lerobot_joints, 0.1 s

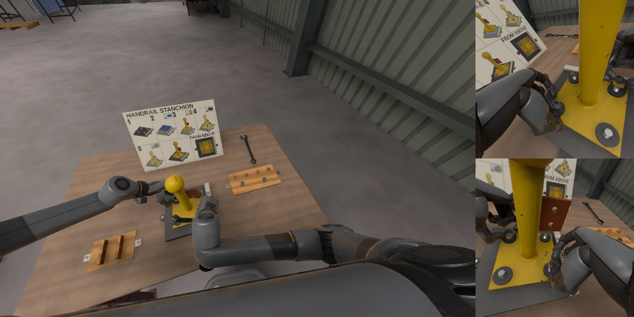R joints 21 19 -79 110 -17 -87 116, 385 99 908, 10 36 -93, 93 -37 -4, 6, tips 16 29 108, 25 58 110, 6 45 64, -13 42 57. L joints 32 77 -71 96 -53 23 143, 463 207 897, -23 -31 -92, -85 52 4, 12, tips 17 -26 108, 26 -66 109, 6 -44 75, -13 -40 66. Torso joints 774. Base. Camera 127 -10 1524, 63 -9 -77, -14 -99 0
{"right_j1.pos": 20.5, "right_j2.pos": 19.0, "right_j3.pos": -79.3, "right_j4.pos": 109.7, "right_j5.pos": -16.7, "right_j6.pos": -86.7, "right_j7.pos": 116.3, "right_grip.pos": 6, "right_thumb_x.pos": 16.4, "right_thumb_y.pos": 29.2, "right_thumb_z.pos": 107.6, "right_index_x.pos": 24.9, "right_index_y.pos": 58.1, "right_index_z.pos": 110.0, "right_middle_x.pos": 5.6, "right_middle_y.pos": 44.7, "right_middle_z.pos": 63.6, "right_ring_x.pos": -13.5, "right_ring_y.pos": 42.1, "right_ring_z.pos": 56.8, "left_j1.pos": 31.6, "left_j2.pos": 76.8, "left_j3.pos": -71.1, "left_j4.pos": 95.6, "left_j5.pos": -53.4, "left_j6.pos": 23.4, "left_j7.pos": 142.6, "left_grip.pos": 13, "left_thumb_x.pos": 17.1, "left_thumb_y.pos": -26.3, "left_thumb_z.pos": 107.8, "left_index_x.pos": 25.7, "left_index_y.pos": -66.5, "left_index_z.pos": 109.5, "left_middle_x.pos": 5.6, "left_middle_y.pos": -43.6, "left_middle_z.pos": 74.9, "left_ring_x.pos": -13.1, "left_ring_y.pos": -40.3, "left_ring_z.pos": 66.4, "t1.pos": 773.8, "forward.pos": 0.0, "left.pos": 0.0, "turn_left.pos": 0.0}

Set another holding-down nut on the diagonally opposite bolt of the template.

{"right_j1.pos": 20.4, "right_j2.pos": 18.8, "right_j3.pos": -79.5, "right_j4.pos": 109.0, "right_j5.pos": -16.9, "right_j6.pos": -86.0, "right_j7.pos": 116.6, "right_grip.pos": 0, "right_thumb_x.pos": 17.4, "right_thumb_y.pos": 35.7, "right_thumb_z.pos": 105.4, "right_index_x.pos": 24.0, "right_index_y.pos": 50.4, "right_index_z.pos": 106.0, "right_middle_x.pos": 5.6, "right_middle_y.pos": 44.3, "right_middle_z.pos": 64.3, "right_ring_x.pos": -13.2, "right_ring_y.pos": 41.4, "right_ring_z.pos": 57.3, "left_j1.pos": 31.6, "left_j2.pos": 76.8, "left_j3.pos": -71.1, "left_j4.pos": 95.7, "left_j5.pos": -53.5, "left_j6.pos": 23.4, "left_j7.pos": 142.7, "left_grip.pos": 13, "left_thumb_x.pos": 17.0, "left_thumb_y.pos": -26.3, "left_thumb_z.pos": 107.7, "left_index_x.pos": 25.3, "left_index_y.pos": -66.6, "left_index_z.pos": 109.4, "left_middle_x.pos": 5.6, "left_middle_y.pos": -43.7, "left_middle_z.pos": 74.7, "left_ring_x.pos": -13.3, "left_ring_y.pos": -40.5, "left_ring_z.pos": 66.1, "t1.pos": 773.8, "forward.pos": 0.0, "left.pos": 0.0, "turn_left.pos": 0.0}
